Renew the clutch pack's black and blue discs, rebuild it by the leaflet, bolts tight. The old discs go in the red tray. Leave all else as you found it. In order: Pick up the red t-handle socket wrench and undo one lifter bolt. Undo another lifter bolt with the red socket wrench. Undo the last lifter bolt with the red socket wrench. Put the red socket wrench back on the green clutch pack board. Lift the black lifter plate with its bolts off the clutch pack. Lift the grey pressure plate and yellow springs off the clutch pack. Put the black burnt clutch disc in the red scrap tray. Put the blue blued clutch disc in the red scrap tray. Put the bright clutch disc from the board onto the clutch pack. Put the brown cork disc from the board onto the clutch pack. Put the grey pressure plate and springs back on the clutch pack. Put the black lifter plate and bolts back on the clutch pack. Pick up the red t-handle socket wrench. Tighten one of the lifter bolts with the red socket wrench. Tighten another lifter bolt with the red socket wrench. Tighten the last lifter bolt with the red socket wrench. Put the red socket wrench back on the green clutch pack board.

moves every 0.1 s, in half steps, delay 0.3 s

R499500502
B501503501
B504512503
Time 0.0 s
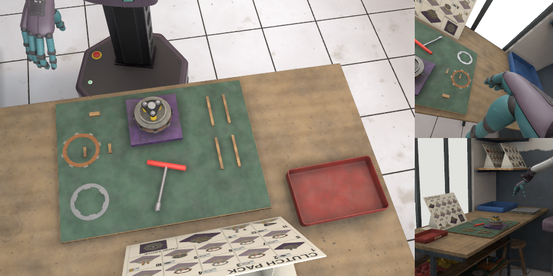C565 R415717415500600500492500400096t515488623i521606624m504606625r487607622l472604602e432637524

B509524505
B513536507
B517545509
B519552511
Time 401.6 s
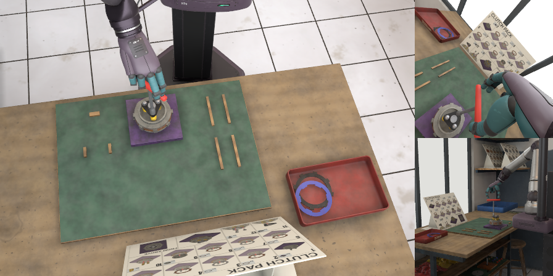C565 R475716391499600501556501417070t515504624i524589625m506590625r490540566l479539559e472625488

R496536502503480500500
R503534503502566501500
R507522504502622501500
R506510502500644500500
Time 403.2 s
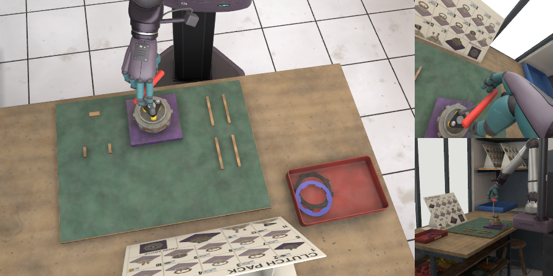C565 R474723390501600501480501402070t515504624i524589625m506590625r490540566l479539559e492621488

R495496496497584503500
R494498498497594503500
R493498496499612502500
R493498499499630502500
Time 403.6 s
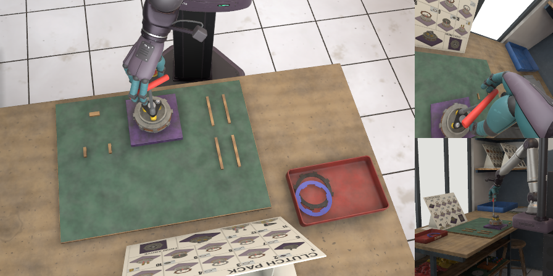C565 R475723390501600501446501416070t515504624i524589625m506590625r490540566l479539559e497621486

R493498499499644502500
R496500502502640501500
R499500502502600501500
hold
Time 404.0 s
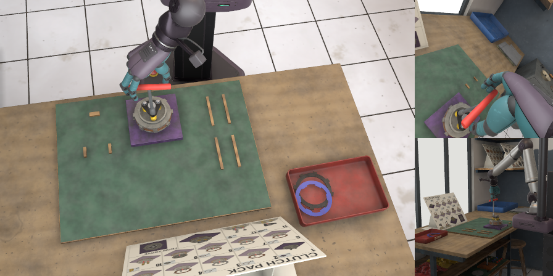C565 R474722389501600500408501460070t515504624i524589625m506590625r490540566l479539559e501623477

hold
R499500504
hold
hold
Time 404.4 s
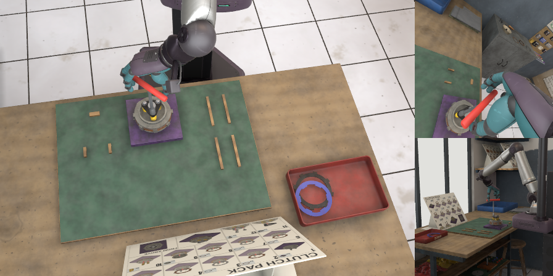C565 R473722388499600500402499521070t515504624i524589625m506590625r490540566l479539559e504628463

R500494503501472498500
R500486503501426498500
R502480504498384499500
R505476507498360499500
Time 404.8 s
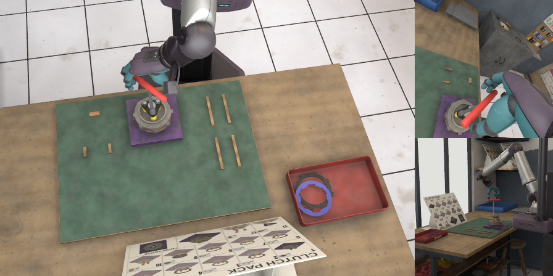C565 R473722389499600500403499523070t515504624i524589625m506590625r490540566l479539559e505628463

R506476505499362502500
R506478505499378502500
R505482504499394502500
R502486504497406500500e479492553
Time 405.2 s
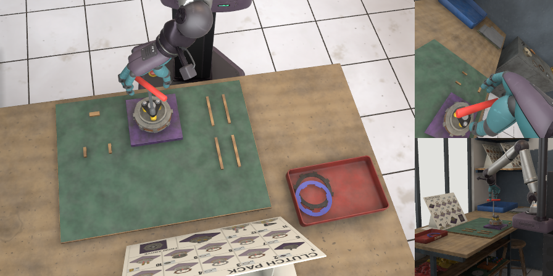C565 R473720389501600500404501472070t515504624i524589625m506590625r490540566l479539559e502623476

R499490504497416500500e475496539
R497492503497424500500e473498527
R497494503497428500500e469500516
R497496503498430499500
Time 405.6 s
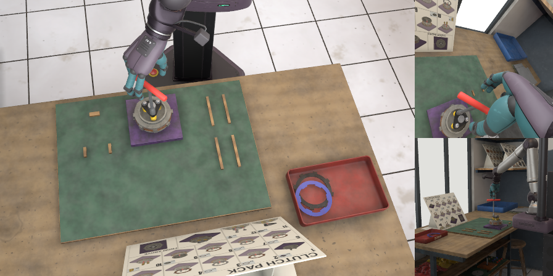C565 R475717389500600501440501420070t515504624i524589625m506590625r490540566l479539559e499620488

R497498503498428499500
R497498503498426499500
R500496503497424500500
R500496503498418499500e431512486
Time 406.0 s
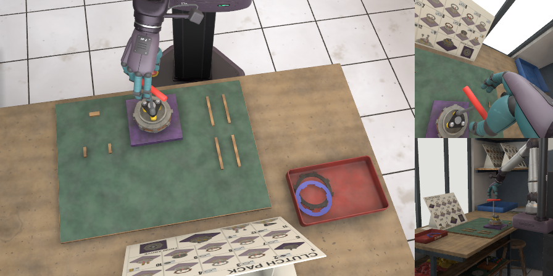C565 R474717390500600501483501401070t515504624i524589625m506590625r490540566l479539559e492620492

R499498504498398499500
R496498505498376499500
R493498505498358499500
R493500505498350499500
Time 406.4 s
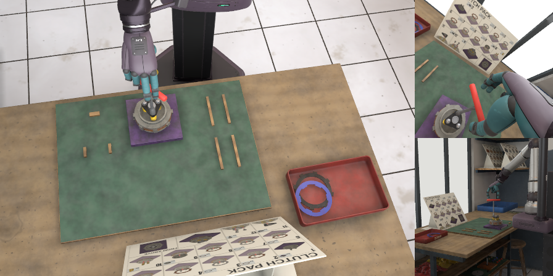C565 R475717390499600501520501402070t515504624i524589625m506590625r490540566l479539559e486621490

R493510505501348498500
R493520505501364498500
R495532503501444498500
R499536504503534500500
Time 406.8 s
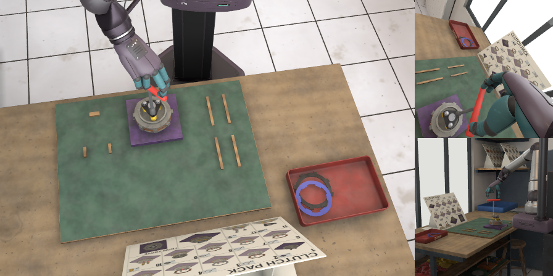C565 R474716391499600500581500441070t515504624i524589625m506590625r490540566l479539559e466628483

R505528504502606501500
R506514502502638501500
R503506500499650502500
R501502498499648502500
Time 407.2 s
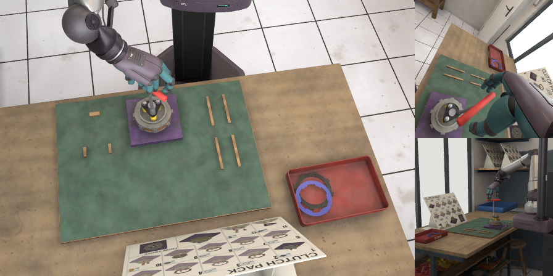C565 R473721390500600500598500480070t515504624i524589625m506590625r490540566l479539559e456636474

R500500500497628500500
R500498500497606500500
R498498499497588500500
R498498499499578502500
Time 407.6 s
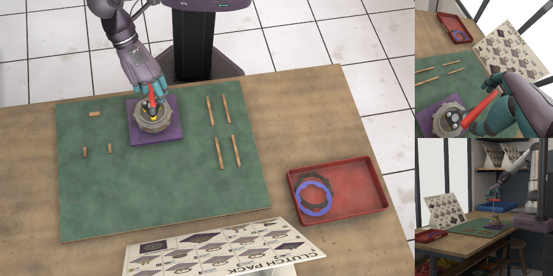C565 R474723390500600501547501412070t515504624i524589625m506590625r490540566l479539559e477624486

R500496497499572502500
R501496498499566502500
R501496498497562500500
R500496500497562500500
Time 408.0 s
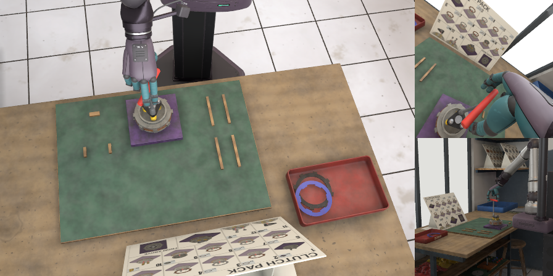C565 R474723390500600501503501400070t515504624i524589625m506590625r490540566l479539559e487621488

R498496499499564502500
R497496497499572502500
R495496496499580502500
R495496496499586502500
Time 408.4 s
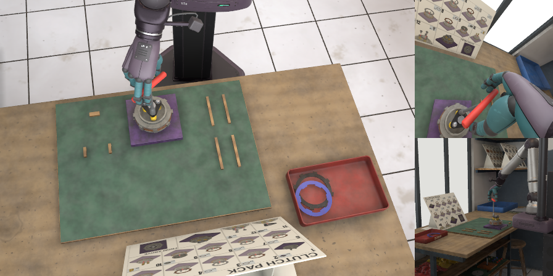C565 R475723390500600501467501405070t515504624i524589625m506590625r490540566l479539559e495621488

R494498498499602502500
R493498496499622502500
R493498499499638502500e524530400
R494500500499648502500
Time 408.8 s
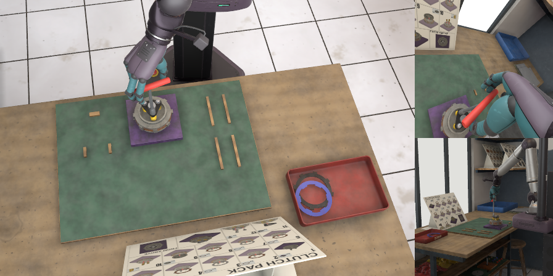C565 R474723389501600501432501427070t515504624i524589625m506590625r490540566l479539559e500621484

R496500502502622501500
R500500503503576500500
hold
R500500506501512498500
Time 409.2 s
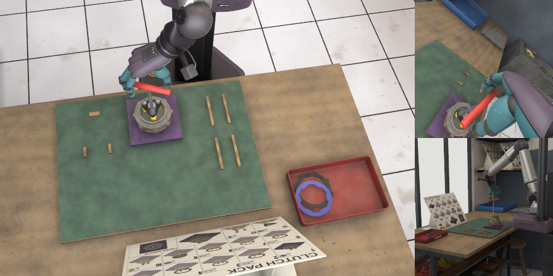C565 R473722389500600499400500490070t515504624i524589625m506590625r490540566l479539559e504625470

R499500504
hold
R499498502500490500500
R499492502500448500500
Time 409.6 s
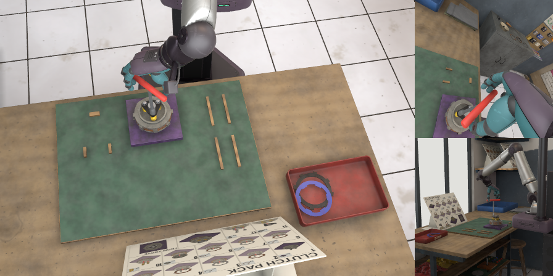C565 R473722389500600500403500523070t515504624i524589625m506590625r490540566l479539559e505628463

R502484501500402500500
R503476505500368500500
R505474507500358500500
R506478505499370502500
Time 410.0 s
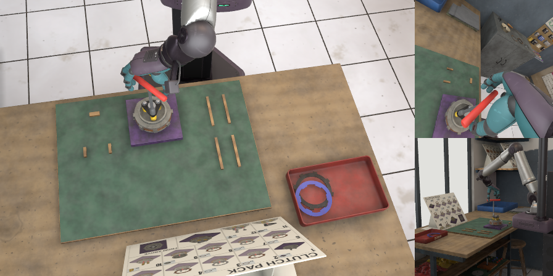C565 R473722389500600500401500516070t515504624i524589625m506590625r490540566l479539559e505627464

R505480504499386502500
R505484504497400500500
R500486506498412499500e476494548
R499490504497420500500e473498532
